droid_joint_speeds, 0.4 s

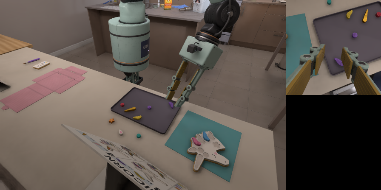R joints 29 47 119 -67 30 152, 540 -455 76, -21 -41 -89, -89 45 0, 45. Torso joints 224. Camera 677 -951 486, -40 67 -62, 86 51 0

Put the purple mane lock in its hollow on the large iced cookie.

[-0.04, 0.07, -0.06, 0.33, 0.16, 0.23, 0.74, 0.000]
